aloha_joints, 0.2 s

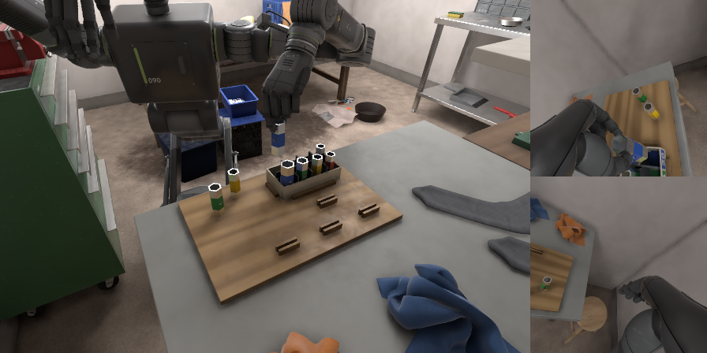R joints 143 21 -84 99 -84 97 -102, 437 -15 337, 0 0 -100, 100 0 0, 96, tips 15 -12 123, 21 106 124, 4 106 125, -13 107 122, -28 104 102. L joints 94 74 -57 115 97 -78 5, 457 291 173, 0 0 -100, -80 60 0, 12, tips 15 -28 124, 15 -67 125, 6 -45 63, -10 -42 56, -22 -41 51. Torso joints 171. Camera 1013 225 467, -79 5 -61, 8 100 -2
[1.646, 1.299, -1.000, 2.013, 1.685, -1.362, 0.095, 0.13, 0.015, -0.028, 0.124, 0.015, -0.067, 0.125, 0.006, -0.045, 0.063, -0.010, -0.042, 0.056, -0.022, -0.041, 0.051, 2.496, 0.366, -1.467, 1.722, -1.457, 1.693, -1.774, 1.00, 0.015, -0.012, 0.123, 0.021, 0.106, 0.124, 0.004, 0.106, 0.125, -0.013, 0.107, 0.122, -0.028, 0.104, 0.102, 0.171]

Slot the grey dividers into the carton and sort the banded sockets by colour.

[1.646, 1.299, -1.000, 2.012, 1.687, -1.363, 0.095, 0.00, 0.015, -0.038, 0.122, 0.016, -0.057, 0.123, 0.006, -0.045, 0.063, -0.010, -0.043, 0.056, -0.021, -0.041, 0.051, 2.496, 0.366, -1.467, 1.723, -1.457, 1.694, -1.773, 1.00, 0.015, -0.012, 0.123, 0.021, 0.106, 0.124, 0.004, 0.106, 0.125, -0.013, 0.107, 0.122, -0.028, 0.104, 0.102, 0.171]
